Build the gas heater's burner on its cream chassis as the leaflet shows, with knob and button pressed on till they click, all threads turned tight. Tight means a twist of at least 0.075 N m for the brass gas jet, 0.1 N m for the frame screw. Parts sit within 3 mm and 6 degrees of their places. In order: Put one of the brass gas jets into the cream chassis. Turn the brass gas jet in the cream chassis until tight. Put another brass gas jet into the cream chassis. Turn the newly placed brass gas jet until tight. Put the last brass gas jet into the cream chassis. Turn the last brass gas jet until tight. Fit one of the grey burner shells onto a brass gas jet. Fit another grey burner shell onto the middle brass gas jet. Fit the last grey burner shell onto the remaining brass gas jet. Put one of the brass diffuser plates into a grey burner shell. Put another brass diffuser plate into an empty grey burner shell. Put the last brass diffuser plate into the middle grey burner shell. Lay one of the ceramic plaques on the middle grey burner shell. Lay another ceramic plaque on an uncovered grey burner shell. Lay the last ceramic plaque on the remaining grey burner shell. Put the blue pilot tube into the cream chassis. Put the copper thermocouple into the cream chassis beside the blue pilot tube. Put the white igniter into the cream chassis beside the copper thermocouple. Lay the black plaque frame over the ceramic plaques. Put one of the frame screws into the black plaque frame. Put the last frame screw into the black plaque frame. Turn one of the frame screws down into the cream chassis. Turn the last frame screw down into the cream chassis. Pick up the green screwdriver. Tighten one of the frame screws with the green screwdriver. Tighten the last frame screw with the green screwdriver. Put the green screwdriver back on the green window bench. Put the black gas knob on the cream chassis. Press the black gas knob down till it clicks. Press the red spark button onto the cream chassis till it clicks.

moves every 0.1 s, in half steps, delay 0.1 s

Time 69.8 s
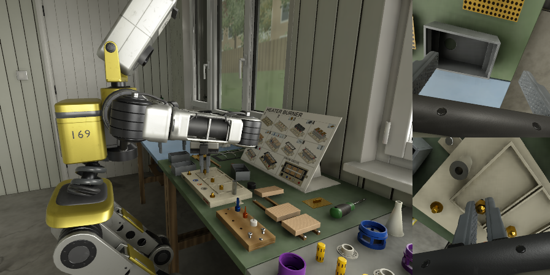C513 R499590479500600500600500492013e527533413 L458586539500600500409500459110e389521556

R500510500
R499510502
hold
R500502500
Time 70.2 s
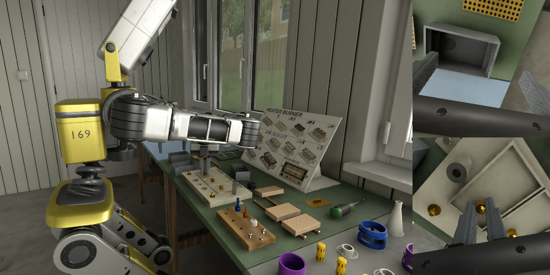C513 R499592479500600499600500492013e526534413 L458586539500600500409500459110e389521556

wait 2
R500502500500546500500e501500498
R500502500500594500500
R500502500500614500500
R500502500500614500500
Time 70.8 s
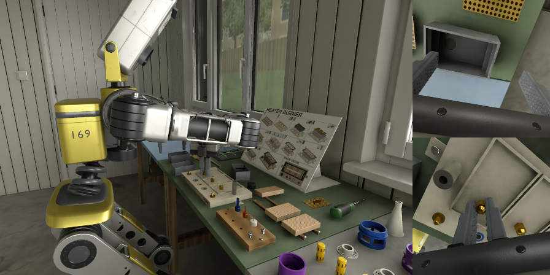C513 R499592479500600499592500460013e526535413 L458586539500600500409500459110e389521557

R500502500500616500500
R500502500500616500500
R500502500498616499500
R500502500498616499500e496514500
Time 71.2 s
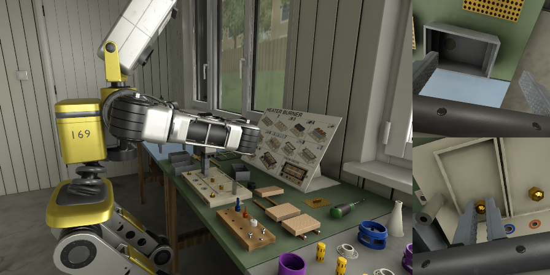C513 R499592479499600500531500405013e526539412 L458586539500600500409500459110e389521557

R500502500500616500500
R500502500500614500500
R500502500498614499500
R500502500498616499500
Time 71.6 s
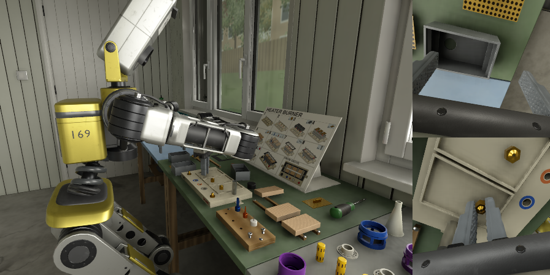C513 R499592479499600500449500414013e525542412 L458586539500600500409500459110e389521557

R500502500500616500500
R500502500500614500500
R498502499498614499500
R498502499498616499500e497506501
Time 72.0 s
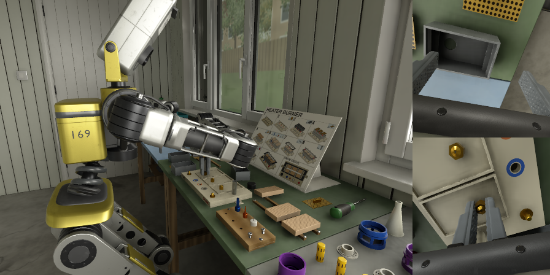C513 R499592479500600500402500481013e523547412 L458586539500600500409500459110e389521557

R500502500500616500500e502496501
R500502500500614500500
R500502500500614500500e500500500
R500502500500616500500
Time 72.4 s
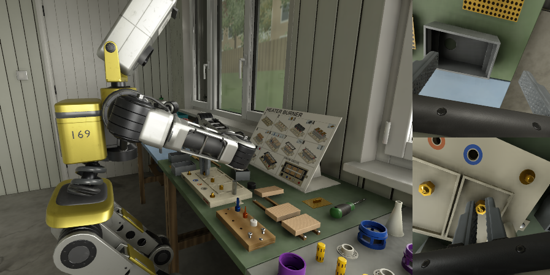C513 R499592479500600500420500560013e522549412 L458586539500600500409500459110e389521557

R500502500500616500500e502494501
R500502500500614500500e502496501
R500502500500614500500e497504501
R500502500499616502500e499500502
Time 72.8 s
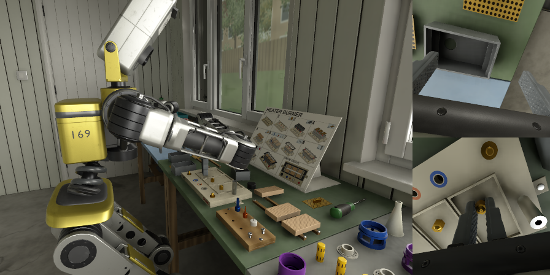C513 R499592479500600500492500600013e522548412 L458586539500600500409500459110e389521557

R500502500500616500500
R500502500498608499500
R500502500500568500500e493514502
R500502500500526500500
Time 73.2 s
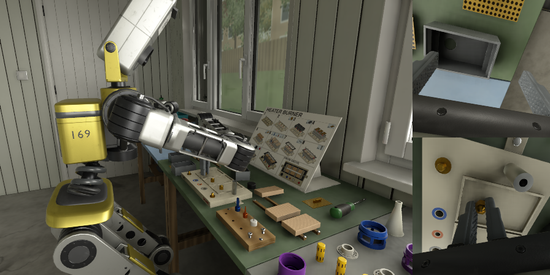C513 R499592479500600500573500568013e521551412 L458586539500600500409500459110e389521557

hold
hold
R500502500500498500510
R500502500500498500509
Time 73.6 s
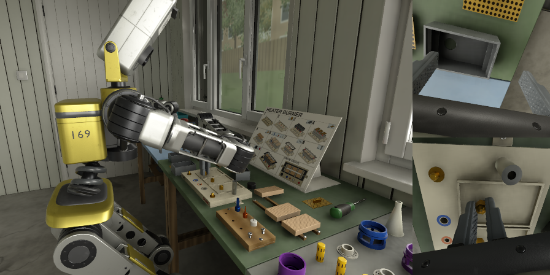C513 R499592479500600500576500565013e521550412 L458586539500600500409500459110e389521557

hold
hold
R500500500500492500500
R500500500500452500500
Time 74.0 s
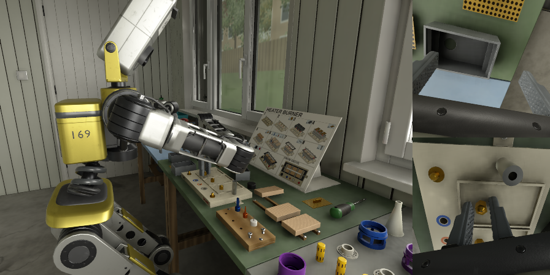C513 R499593479500600500575500566022e521550412 L458586539500600500409500459110e389521556

R500500500500408500500
R500498500500386500500
R500498500500382500500e513470501
R500500500499380502500
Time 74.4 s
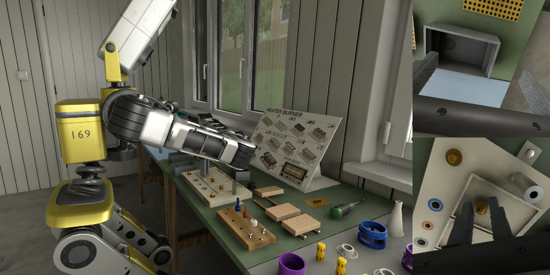C513 R499593479500600500519500598022e523546412 L458586539500600500409500459110e389521556

R500500500499382502500
R500500500502382501500
R500500500502382501500
R500500500500380500500e507472503
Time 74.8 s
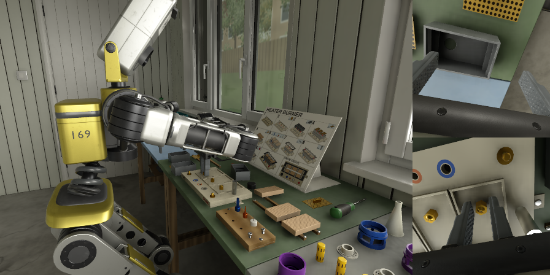C513 R499593479500600500437500578022e525542412 L458586539500600500409500459110e389521556

R500498500500380500500
R500498500500382500500
R500500500500382500500
R500500500500382500500
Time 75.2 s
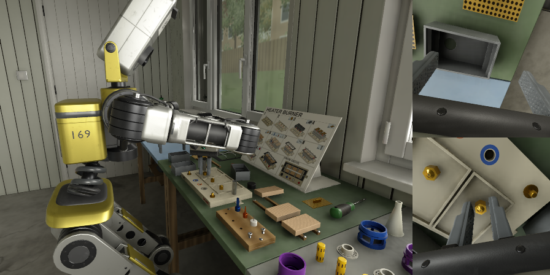C513 R499593479500600500400500502022e526537412 L458586539500600500409500459110e389521556

R500500500500380500500
R500500500500380500500
R500500500500382500500e504480501
R500500500500382500500
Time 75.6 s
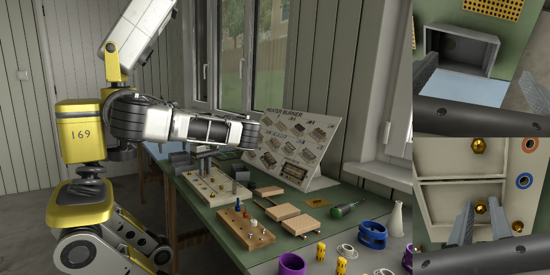C513 R499593479500600500427500432022e526535413 L458586539500600500409500459110e389521556

R500500500499382502500
R500498500500380500500
R500500500502380501500
R500500500502382501500
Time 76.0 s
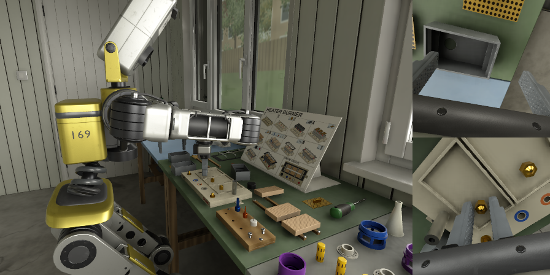C513 R499592479500600499504499400022e527532413 L458586539500600500409500459110e389521556

R500500500500382500500e501484503
R500500500500380500500
R500500500500388500500
R500500500500430500500
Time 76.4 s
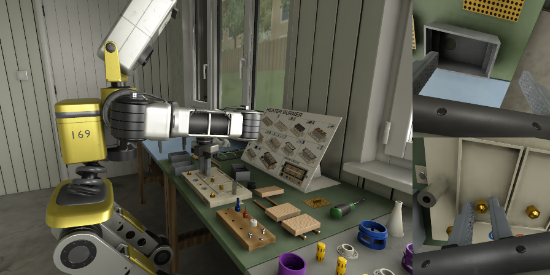C513 R499592479500600500580500439022e527529413 L458586539500600500409500459110e389521556

R500498500500474500500
hold
hold
R500500500500500500488
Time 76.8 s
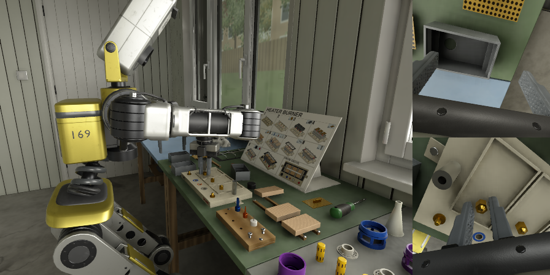C513 R499592479500600500594500467022e527529413 L458586539500600500409500459110e389521557

hold
hold
hold
R500500500500510500496
R500500500500550500500
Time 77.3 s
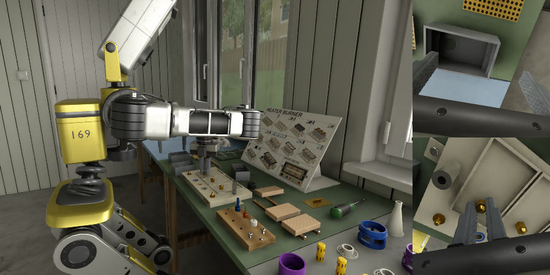C513 R499592479500600500594500467013e527529413 L458586539500600500409500459110e389521557

R500500500500592500500
R500500500500612500500e500504500
R500500500500618500500
R500500500500618500500
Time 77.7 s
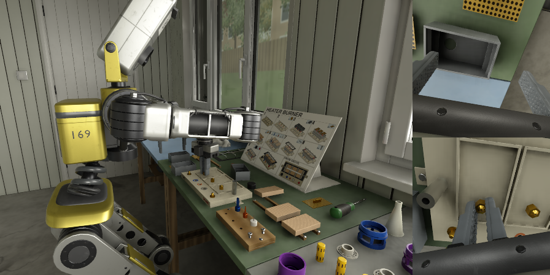C513 R499592479500600500563500422013e527530413 L458586539500600500409500459110e389521556

R500500500500618500500
R500502500498620499500
R500502500498620499500
R500500500500618500500e498508499
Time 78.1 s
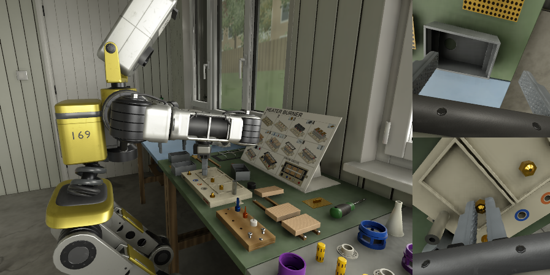C513 R499592479500600500481500402013e527533413 L458586539500600500409500459110e389521556

R500500500500618500500
R500500500500618500500
R500502500498618499500
R500502500500618500500
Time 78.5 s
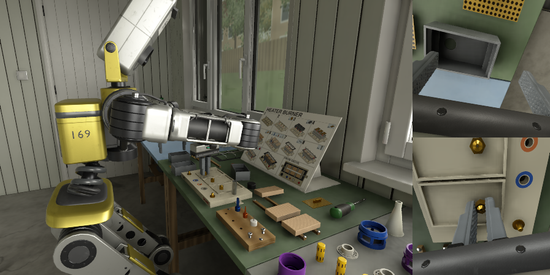C513 R499592479500600500413500451013e526535412 L458586539500600500409500459110e389521556

R500502500500620500500e496516499
R500502500500620500500
R500502500500618500500
R500502500500618500500e496516499
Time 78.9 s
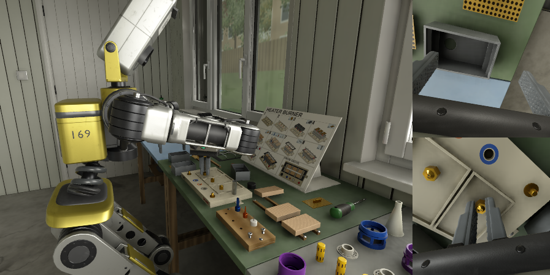C513 R499592479500600500407500536013e525539412 L458586539500600500409500459110e389521557

R500502500500618500500
R500502500500618500500
R500502500500620500500
R500502500500620500500e492522499
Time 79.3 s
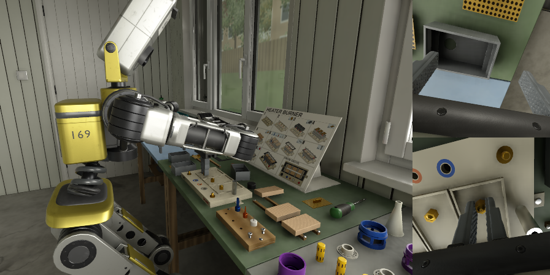C513 R499592479500600500467500594013e524543412 L458586539500600500409500459110e389521557

R500502500500618500500
R500502500500618500500
R500502500500610500500
R500502500500570500500e495510502
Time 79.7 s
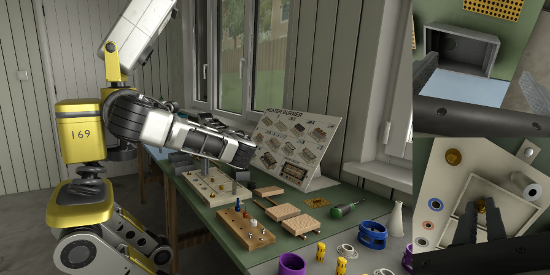C513 R499592479500600500551500586013e522548412 L458586539500600500409500459110e389521556

R500502500500526500500
hold
hold
R500500500500500500510
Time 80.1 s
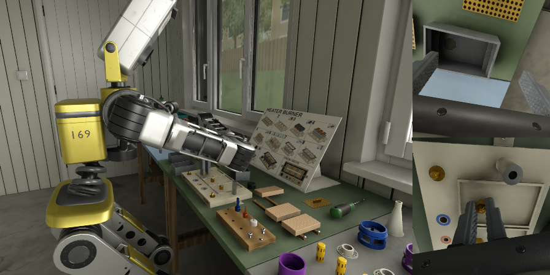C513 R499592479500600500575500566013e522550412 L458586539500600500409500459110e389521556

R500500500500500500509
hold
hold
R500500500500492500500
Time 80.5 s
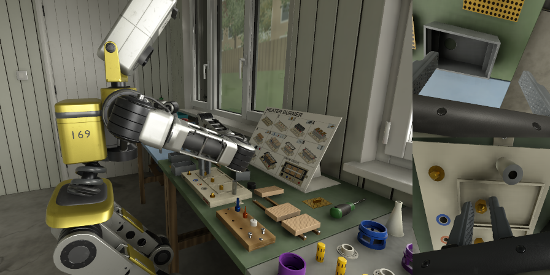C513 R499592479500600500575500566022e522550412 L458586539500600500409500459110e389521556

R500500500500452500500
R500500500500408500500
R500500500500386500500
R500500500500382500500
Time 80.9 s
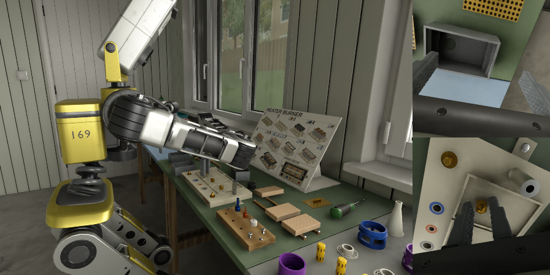C513 R499593479500600500539500592022e523548412 L458586539500600500409500459110e389521556

R500500500500380500500e510472502
R500500500499380502500
R500500500499382502500
R500500500500382500500
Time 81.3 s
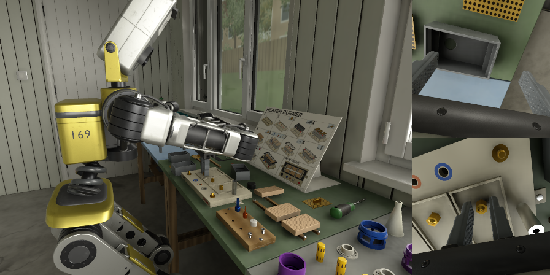C513 R499593479499600500454500589022e524542412 L458586539500600500409500459110e389521556

R500500500500380500500
R500500500500380500500e506478502
R500500500502382501500
R500500500502382501500
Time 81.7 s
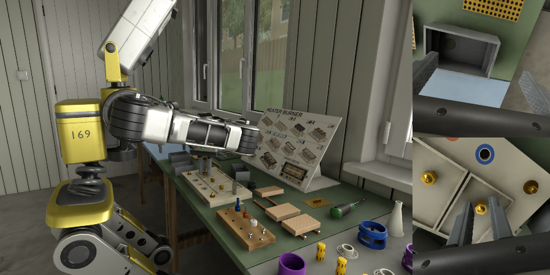C513 R499593479500600500402500522022e525539412 L458586539500600500409500459110e389521556

R500500500500382500500
R500500500500382500500
R500500500500380500500e503480503
R500500500500380500500
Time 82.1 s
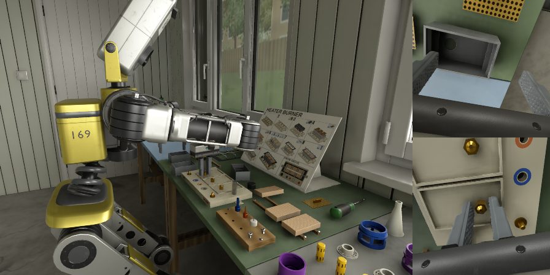C513 R499593479500600500427500431022e526534412 L458586539500600500409500459110e389521556

R500500500500382500500
R500500500500382500500
R502500501500380500500
R500500500500380500500e501486503
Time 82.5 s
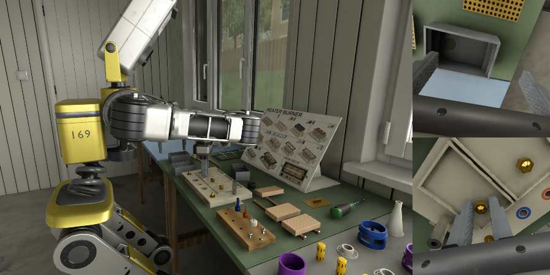C513 R499593479500600500495500400022e527532413 L458586539500600500409500459110e389521556

R500500500500382500500
R500500500501382503500
R500500500501382503500
R500500500500390500500e501484503
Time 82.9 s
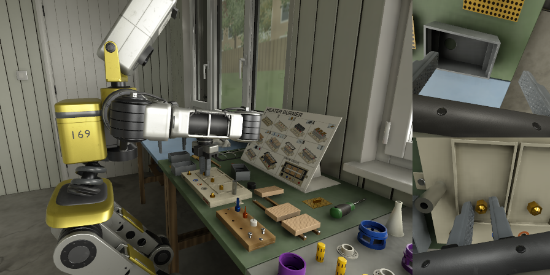C513 R499593479499600500573500432022e527530413 L458586539500600500409500459110e389521556

R500500500500428500500
hold
hold
hold
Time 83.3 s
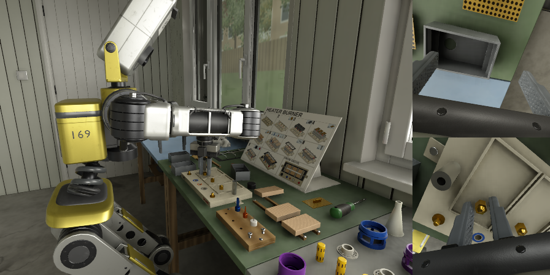C513 R499593479499600499595501468022e527528413 L458586539500600500409500459110e389521557

R500500500501500498488
hold
R500500500500500500500
R500500500500500500496
R500500500500526500500
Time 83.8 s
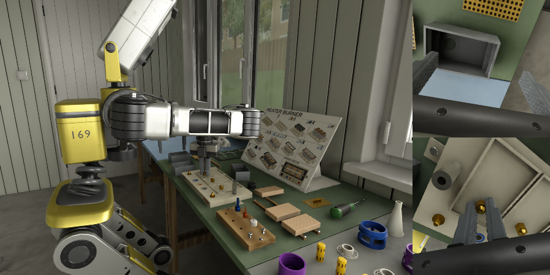C513 R499593479500600500595500468013e527528413 L458586539500600500409500459110e389521556

R500500500500572500496
R500500500500606500500
R500500500500618500500
R500500500500620500500
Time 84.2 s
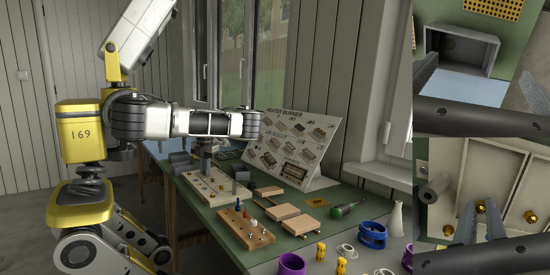C513 R499593479500600500572500430013e527530413 L458586539500600500409500459110e389521556

R500500500500620500500e500504500
R500500500498618499500
R500500500498618499500
R500500500500620500500
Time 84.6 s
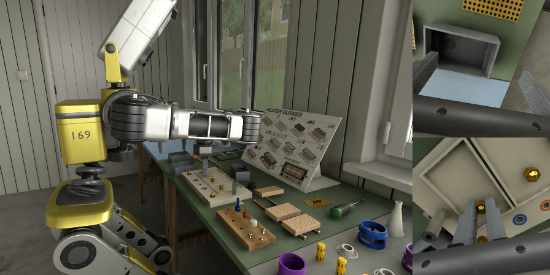C513 R499593479500600500492500400013e527531413 L458586539500600500409500459110e389522556

R500500500500620500500
R500500500500618500500
R500500500500618500500
R500500500500620500500e498508499
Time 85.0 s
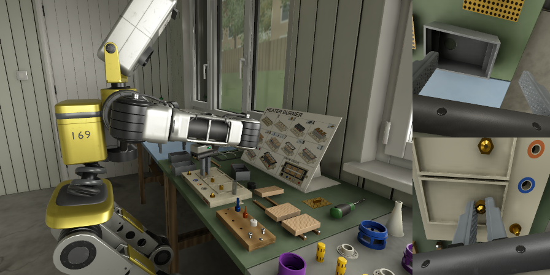C513 R499593479500600500413500451013e526536412 L458586539500600500409500459110e389522556

R500500500498620499500
R500500500498618499500
R500500500500618500500
R500500500500620500500
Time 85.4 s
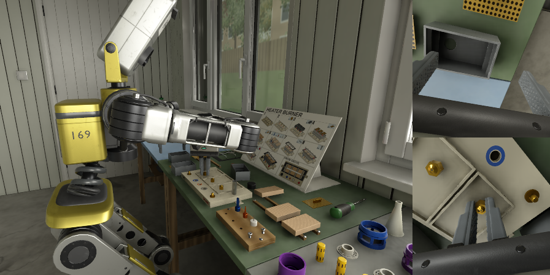C513 R499593479500600500403500525013e526538412 L458586539500600500409500459110e389521556

R500500500500620500500
R500500500500618500500
R500500500500618500500e494516500
R500500500500618500500
